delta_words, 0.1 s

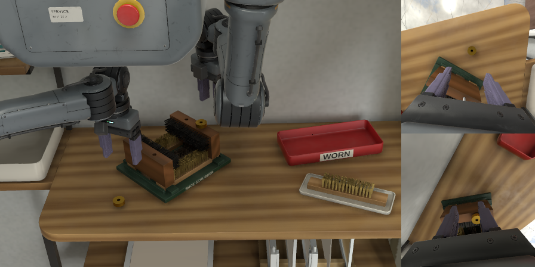R -13 829 1367, 0 100 0, 69 0 -72, 43. L -230 854 1169, 0 100 0, -91 0 41, 70. Base. Camera 985, -3 57 82, 100 5 0

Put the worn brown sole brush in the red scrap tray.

R right 0 L right 18 up 3 away 20 ccw 22
